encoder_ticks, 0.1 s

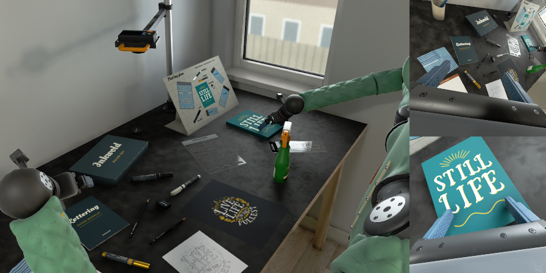R joints 83 91 -103 118 -140 54 73, 657 -655 35, 58 -28 -76, -44 -90 0, 110. L joints 42 56 -7 101 -82 87 -9, 773 466 345, 41 -67 -62, -68 -68 28, 110. Torso joints 685. Base. Camera 174 901 882, 41 -76 -50, -88 -48 1
2998,3086,877,3385,460,2658,2877,110,2527,2688,1966,3199,1116,3041,1947,110,685,0,0,2048

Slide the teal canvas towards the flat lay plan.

2993,3055,881,3383,450,2683,2910,110,2527,2689,1967,3199,1116,3041,1947,110,685,0,0,2048
